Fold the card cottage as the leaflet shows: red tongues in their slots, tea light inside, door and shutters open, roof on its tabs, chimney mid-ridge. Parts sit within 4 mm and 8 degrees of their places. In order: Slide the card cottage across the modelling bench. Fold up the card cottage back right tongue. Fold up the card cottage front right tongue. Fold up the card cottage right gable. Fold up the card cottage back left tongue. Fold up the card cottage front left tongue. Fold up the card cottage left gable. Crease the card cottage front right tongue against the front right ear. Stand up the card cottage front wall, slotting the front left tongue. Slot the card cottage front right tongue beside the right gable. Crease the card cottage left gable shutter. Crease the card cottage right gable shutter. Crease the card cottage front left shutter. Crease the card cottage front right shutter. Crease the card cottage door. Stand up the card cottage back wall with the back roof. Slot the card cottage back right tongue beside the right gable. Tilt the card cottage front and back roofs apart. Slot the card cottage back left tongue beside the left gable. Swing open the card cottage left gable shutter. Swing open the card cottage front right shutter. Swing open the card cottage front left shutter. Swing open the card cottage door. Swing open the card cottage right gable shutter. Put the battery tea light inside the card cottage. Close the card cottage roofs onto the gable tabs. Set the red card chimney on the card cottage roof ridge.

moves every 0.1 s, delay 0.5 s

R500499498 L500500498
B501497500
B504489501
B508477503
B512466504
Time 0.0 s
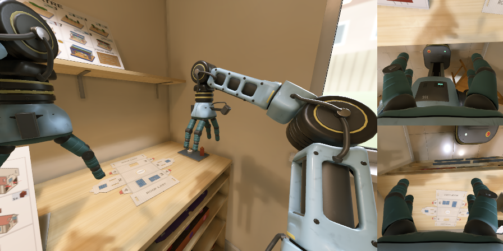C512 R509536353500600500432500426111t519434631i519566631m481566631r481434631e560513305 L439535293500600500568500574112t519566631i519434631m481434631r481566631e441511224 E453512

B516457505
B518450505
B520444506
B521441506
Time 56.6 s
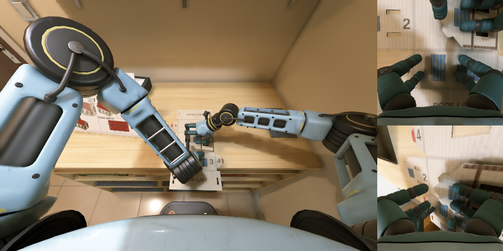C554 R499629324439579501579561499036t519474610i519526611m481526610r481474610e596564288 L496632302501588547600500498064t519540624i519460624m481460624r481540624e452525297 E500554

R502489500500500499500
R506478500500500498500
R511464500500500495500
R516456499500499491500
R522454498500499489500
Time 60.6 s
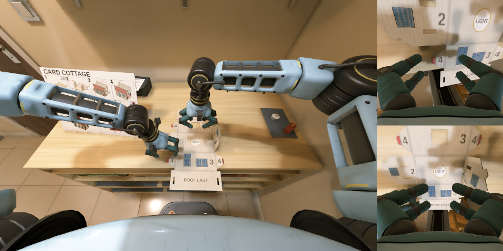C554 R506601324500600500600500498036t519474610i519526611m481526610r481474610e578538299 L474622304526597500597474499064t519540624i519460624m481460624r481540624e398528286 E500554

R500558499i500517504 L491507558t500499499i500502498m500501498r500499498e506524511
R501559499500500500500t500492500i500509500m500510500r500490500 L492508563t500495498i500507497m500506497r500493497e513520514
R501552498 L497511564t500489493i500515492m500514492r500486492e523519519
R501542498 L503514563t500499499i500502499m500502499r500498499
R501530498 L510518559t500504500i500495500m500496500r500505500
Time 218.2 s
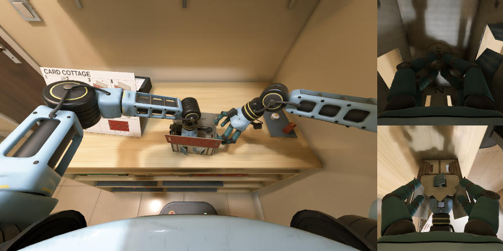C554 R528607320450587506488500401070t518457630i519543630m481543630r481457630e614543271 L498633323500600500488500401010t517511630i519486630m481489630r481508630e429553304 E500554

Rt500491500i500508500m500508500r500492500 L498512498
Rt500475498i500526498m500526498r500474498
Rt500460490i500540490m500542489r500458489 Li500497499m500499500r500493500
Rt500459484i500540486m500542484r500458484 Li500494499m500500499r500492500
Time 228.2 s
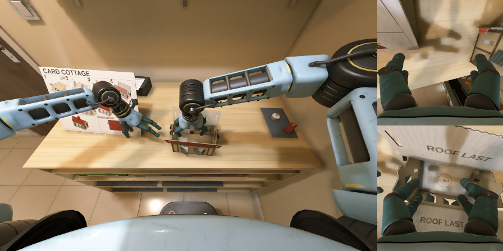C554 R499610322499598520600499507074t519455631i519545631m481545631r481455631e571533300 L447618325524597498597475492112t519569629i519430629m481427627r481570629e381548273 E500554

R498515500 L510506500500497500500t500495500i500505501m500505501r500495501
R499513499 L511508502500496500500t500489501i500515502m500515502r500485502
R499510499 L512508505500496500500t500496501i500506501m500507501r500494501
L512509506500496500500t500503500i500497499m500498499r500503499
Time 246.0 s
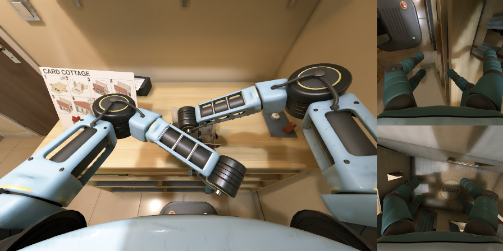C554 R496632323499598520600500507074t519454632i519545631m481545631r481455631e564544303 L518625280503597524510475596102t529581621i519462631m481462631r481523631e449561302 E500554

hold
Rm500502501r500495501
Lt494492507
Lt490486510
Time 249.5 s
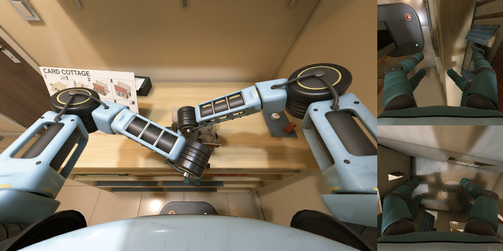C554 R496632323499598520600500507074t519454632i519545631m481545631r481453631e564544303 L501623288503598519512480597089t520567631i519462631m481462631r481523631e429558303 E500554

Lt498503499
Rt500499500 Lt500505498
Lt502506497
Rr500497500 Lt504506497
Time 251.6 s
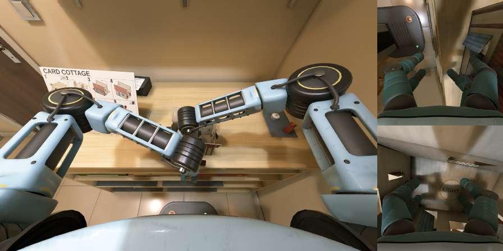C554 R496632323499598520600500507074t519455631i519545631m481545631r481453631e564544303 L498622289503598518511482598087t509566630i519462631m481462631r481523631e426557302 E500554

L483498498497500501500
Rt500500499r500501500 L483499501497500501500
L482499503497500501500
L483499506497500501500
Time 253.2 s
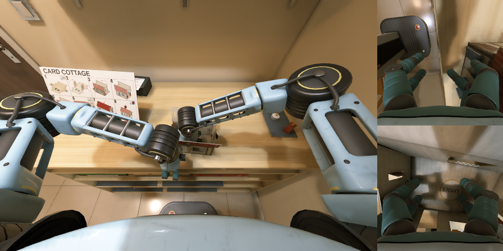C554 R496632323499598520600500507074t519455631i519545631m481546631r481454631e564544303 L483621290502600510511490599088t507566629i519462631m481462631r481523631e408555296 E500554

hold
hold
Rt500497500
hold
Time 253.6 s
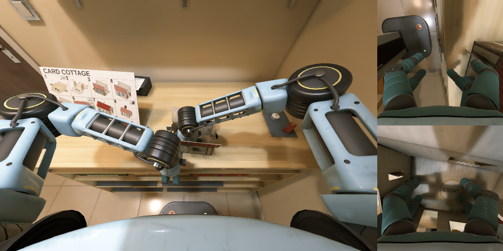C554 R496632323498598520600500507073t519455631i519545631m481546631r481454631e564544303 L483621285502600510511490599088t507566629i519462631m481462631r481523631e409556297 E500554

Rt500496500r500504501
hold
Lt501500500i500495500m500495500r500504500
R502501499 L503495499501504501500t511486502i500492500m500492500r500523500
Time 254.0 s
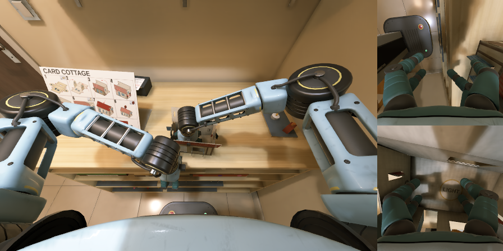C554 R496632323499598520600500507073t519456631i519545631m481545631r481453631e564544303 L483621282502600510511490599088t507567629i519462631m481462631r481523631e409555297 E500554

R504489499 L508486498501509502500
R506471498t500499499r500505501 L515476496501515502500t509486502
R508451498t500501500m500501500r500503501 L520468494501520503500i500499500m500499500r500507499
R509437497t500502500m500498500r500499500 L523463493502522503500t501496501i500510500m500510500r500492499
R509432497m500497499r500497499 L523462492502523503500t500495500i500499500m500499500r500501500
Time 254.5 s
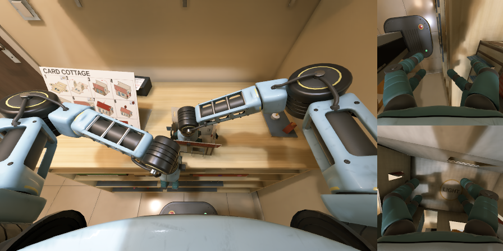C554 R496632323499598520600500507075t519454631i519545631m481546631r481454631e564544303 L483621282502600510511490599089t507567629i519462631m481462631r481523631e409555297 E500554

R509429497 L522463494502524503500i500498500m500498500
R510429498499501500500t500501500 L520465496501524503500
R521437496e527473483 L516468499502524503500t500498500
R538451493497502501500e540481478 L512472502502524503500r500502500
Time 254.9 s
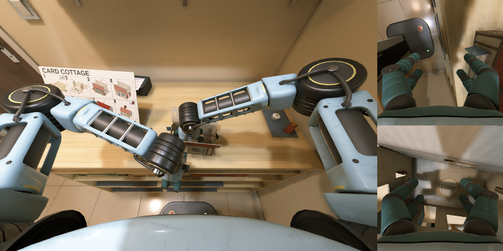C554 R497624322499598520600500507076t519452631i519545631m481548632r481457632e567540301 L487614281501599510525490596080t518551631i519455631m481455631r481544631e415551299 E500554

R554468490496503501500e553491473 L507477505502524503500
R565482488495504501500e560502468 L505480508502524503500
R570491488494504501500e561509463 L502483511502524503500
R571495488494504501500e560515458 L500484512502524503500
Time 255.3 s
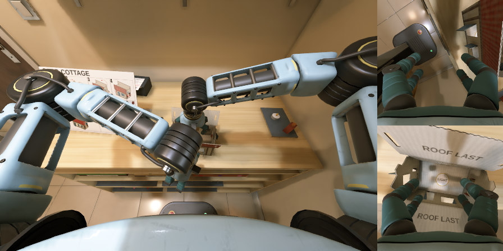C554 R501599322498598521600500507075t519454631i519545631m481545631r481455631e576527297 L495601280500599512552489584075t518546631i519455631m481455631r481544631e425543302 E500554

R570501485494505501500e556519454 L499484512502523503500
R568508481493505502500e550523451 L498484512502523503500
R563519476493506502500 L498484512502523503500
R557531472492506502500 L498485512502524503500
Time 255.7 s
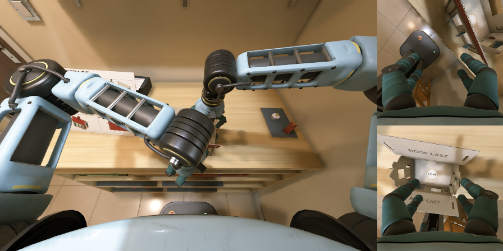C554 R517589319497598517600502503074t519454631i519545631m481545631r481454631e594526287 L497593282501599514574490567075t518546631i519455631m481455631r481545631e426540302 E500554

R539541473492506502500 L499485513502524503500
R517549476493505501500 L499487515502524503500
R498547482495504501500 L501490521502524503500
R487540488497503500500 L503495527502523503500
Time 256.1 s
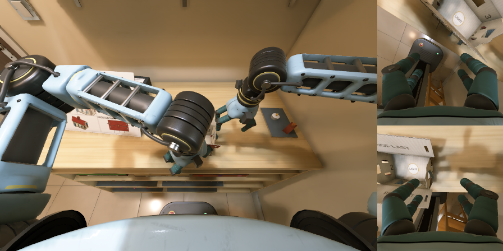C554 R540590314495599511600505498074t519454631i519545631m481545631r481454631e612533271 L497588286501599516589491545075t518545631i519455631m481455631r481545631e423538301 E500554

R487527493 L508503537502523503500
R491515496 L513511546502522503500
L516516552502521502500
R499501499500500500500 L517519554502520502500
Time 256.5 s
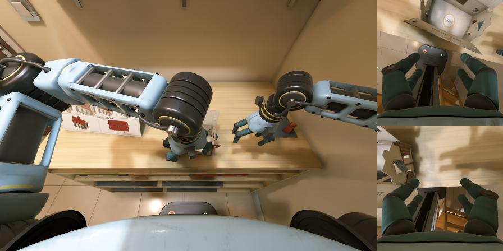C554 R551603307493600503599507491074t519454631i519545631m481545631r481454631e618542263 L497583291503598517598494519075t518545631i519455631m481455631r481545631e421538301 E500554

R499500499 L515517548503517502500
L512515540503514501500
L508510527502510500500
L504506515
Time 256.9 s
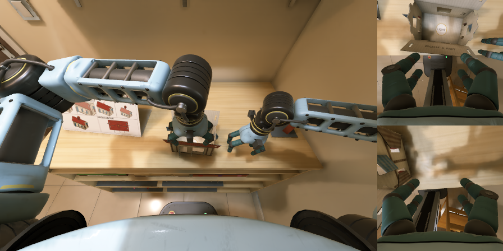C554 R549612304493600501599507489074t519454631i519545631m481545631r481454631e617543265 L499584301503598518600497496075t518545631i519455631m481455631r481545631e422539301 E500554

hold
hold
L499500499501500500500
hold
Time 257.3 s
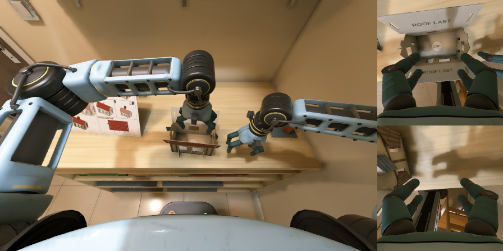C554 R548613304493600501599507489074t519454631i519545631m481545631r481454631e617543266 L504589317504598518597500476075t518545631i519455631m481455631r481545631e426542302 E500554

hold
hold
R498500499 L499499498
hold
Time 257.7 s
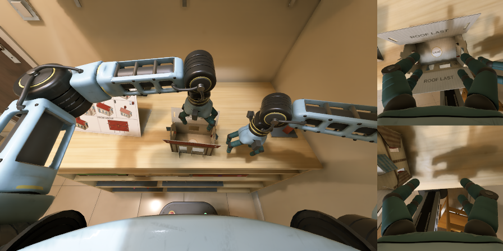C554 R548612304493600501599507489074t519454631i519545631m481545631r481454631e617543266 L506591321505598519596500471075t518545631i519455631m481455631r481545631e427543302 E500554

L499498498
hold
hold
hold
Rt500488500i500509499m500507500r500510500
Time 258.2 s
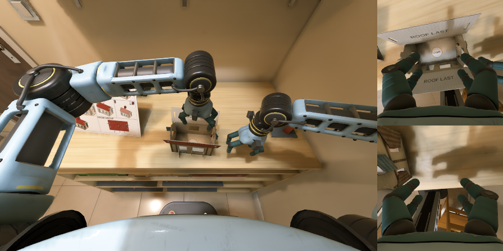C554 R548613304493600501599507489074t519454631i519545631m481545631r481454631e616543266 L506591321505598519596501472075t518545631i519455631m481455631r481545631e427543302 E500554

Rt500492502i500504501m500502502r500515500
Rt500492501i500503501m500502501r500515500
Rt500493500i500502501m500502501r500513500
Rt500491500i500503501m500504501r500511500
Rt500491499i500504501
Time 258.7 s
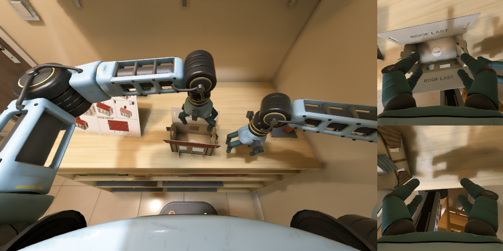C554 R548613304493600501599507489075t519454631i519545631m481545631r481455631e616543266 L506591321505598519596501472075t518545631i519455631m481455631r481545631e427543302 E500554

Rt500494499i500504500m500504500
Rt500497499i500505500m500505500r500503500
Ri500506500m500505500
Rt500499500m500505500
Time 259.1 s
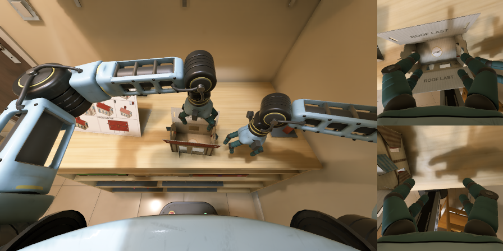C554 R548613304493600501599507489092t519442632i519551632m481549632r481470631e616543266 L506591321505598519596501472075t518545631i519455631m481455631r481545631e427543302 E500554

Ri500506499m500505500
Ri500506499m500505499
Ri500506499m500506499
Rm500506499
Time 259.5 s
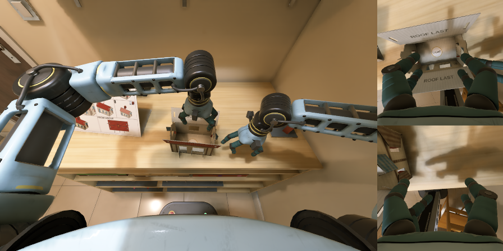C554 R548613304493600501599507489105t519435631i519556633m481554633r481477631e616543266 L506591321505598519596501472075t518545631i519455631m481455631r481545631e427543302 E500554

Ri500502499m500505499 L499506499
L499517498
L499532498
L499546498500500499500
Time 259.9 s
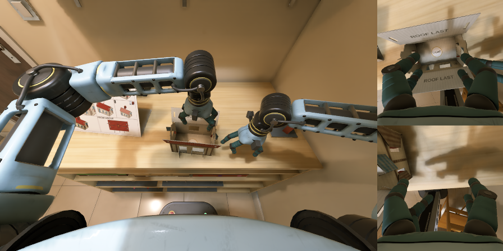C554 R548613304493600501599507489111t519434631i519562632m481560632r481477631e616543266 L506591321505598519596501472075t518545631i519455631m481455631r481545631e427543302 E500554

L500556498
L501562497
L502560497
L502555497
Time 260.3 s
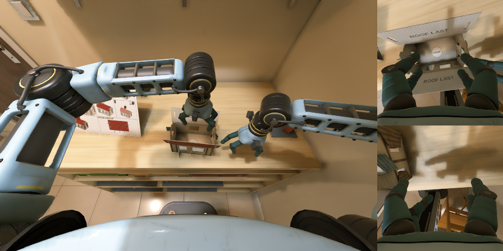C554 R548613304493600501599507489111t519434631i519566631m481566631r481477631e616543266 L506594321505598519596500472075t518545631i519455631m481455631r481545631e427545302 E500554

L503546498
L504538498
L504529498
L503522498
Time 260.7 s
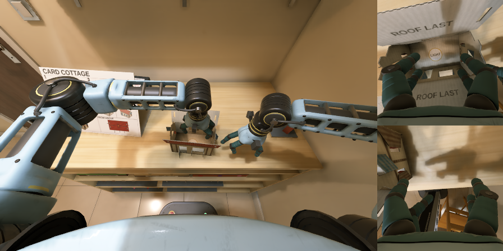C554 R548613304493600501599507489111t519434631i519566631m481566631r481477631e617543266 L506612321506598519596500472075t518545631i519455631m481455631r481545631e427554302 E500554

L502517498
L501514499500500500500
L501510499
L500508499
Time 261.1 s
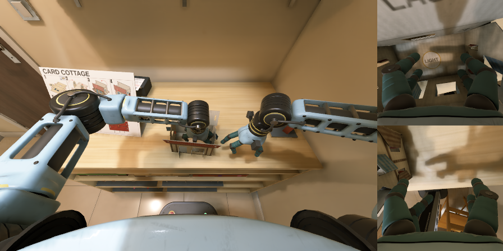C554 R548613304493600501599507489111t519434631i519566631m481566631r481477631e616543266 L507627321506598519596500472075t518545631i519455631m481455631r481545631e430560302 E500554

hold
hold
R492499503499500500500 Lm500501501
R485499505
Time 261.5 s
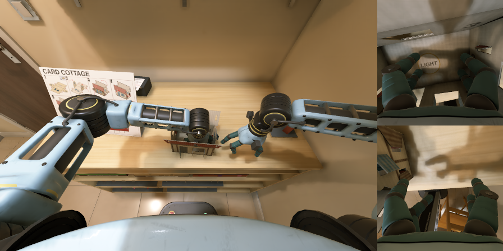C554 R548613304493600501599507489111t519434631i519566631m481566631r481477631e616543266 L509632320506598519596500472074t518545631i519455631m481455631r481545631e431562302 E500554

R485499510e488492519
R490499513 Lm500501502
R497500515 Lt501501499r500502500
R503501515
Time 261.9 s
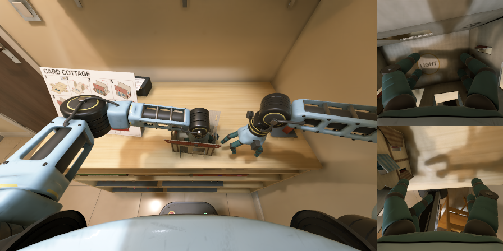C554 R548613305493600501599507489111t519434631i519566631m481566631r481477631e616543267 L509632321506598519596499471074t518545631i519455631m481454630r481545631e431563302 E500554

R506503514500501500500 Lr500502501
R506505514
R506507513 Lt500502500r500501501
R505508513 Lt500503500
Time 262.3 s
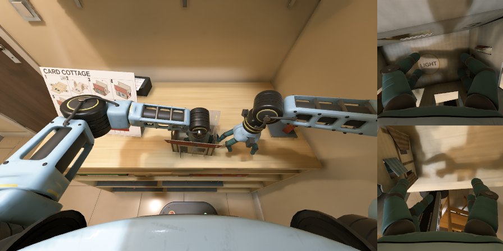C554 R544612308493600500599507489111t519434631i519566631m481566631r481477631e613541273 L509632321506598518596500472074t518545631i519455631m481454631r481545631e432563302 E500554

R504508514
R502507515
R500504516 Lt499502499
R498502516
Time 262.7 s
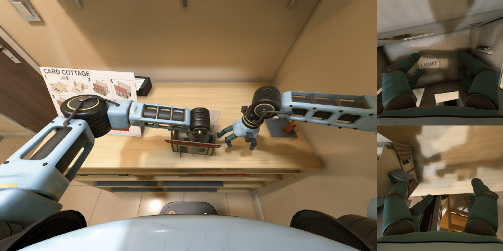C554 R545613312493600500599507489111t518434631i519566631m481566631r481477631e613541273 L509632321505598518596500472073t519544631i519455631m481455631r481546631e432562302 E500554

R497501515
R496500513t501500499
R496500509t501499499
R498499505 Lt500503500
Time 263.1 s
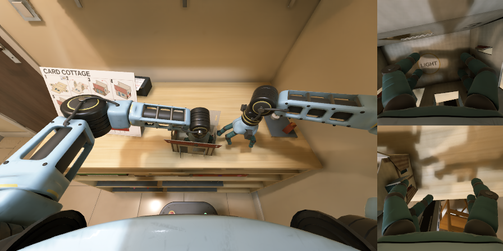C554 R547616316493600500599507489111t518434631i519566631m481566631r481477631e612542275 L509632321505598518596500472075t519546631i519455631m481455631r481545631e432562302 E500554

Rt501498499 Lm500499501
R501499500t500497500
R506500500
R512500499t499497500
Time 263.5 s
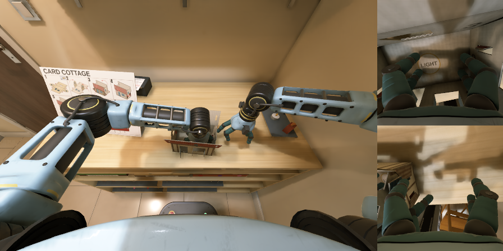C554 R546617321493600500599507489111t518435631i519566631m481566631r481477631e609542278 L509632321505598518596500472074t518545631i519455631m481455631r481546631e432562302 E500554

R517499497t498498500
R520496494t499501500 L500506499
R519491488t500502500 L499498499
R516487481 L496487499
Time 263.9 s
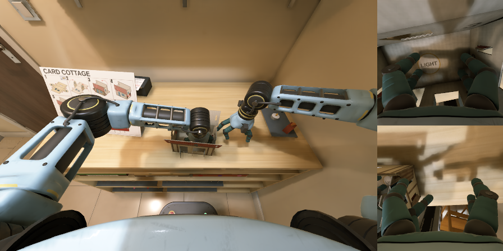C554 R546616323493600500599507488111t519434631i519566631m481566631r481477631e609542278 L509632321505598518596500472075t518546631i519455631m481455631r481546631e432562302 E500554

R510485478 L493472500
R505485477 L489457500t500499500i500501500r500499500
R501489483 L487453500497497500500t500494500i500507500m500507499r500493500
L487455502494495501500t500498500i500499500m500500499r500499500
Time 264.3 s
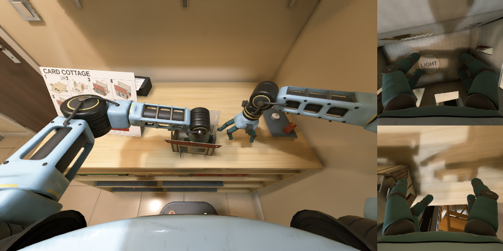C554 R551616321493600501599507488111t518432631i519566631m481566631r481477631e613543273 L509632321505598518596500472075t518546631i519455631m481455631r481546631e431562302 E500554

L490465503490491502500t500495500i500506500m500505499r500494500
L492474503487489503500t500502501i500497500m500497500r500502500
L494482502487489503500t500502501i500497500m500498500
L496487500488490502500t500502500
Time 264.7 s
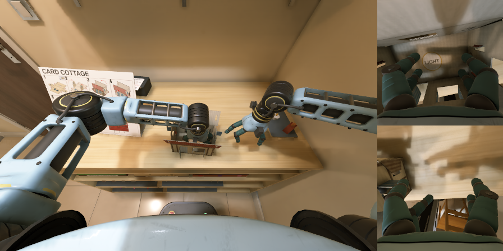C554 R554611315493600501599507488111t518434631i519566631m481566631r481477631e616543266 L506623320506598519596500472076t518547631i519455631m481454632r481546631e427557302 E500554

L497492499
L498496499496497501500
hold
hold
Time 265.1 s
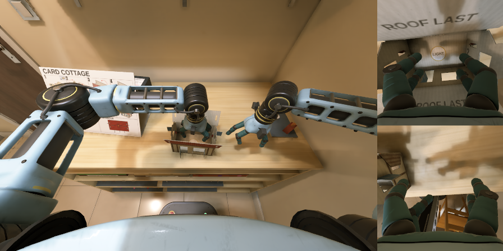C554 R555610313493600500599507488111t518434631i519566631m481566631r481477631e617543265 L503612321502600508598499481070t518544631i519458631m481457631r481543632e427553302 E500554

hold
Lt500507500i500494500m500493500r500507500
L499500500501499500500t500518500i500482500m500481500r500519500
Lt500529494i500471494m500471494r500529494
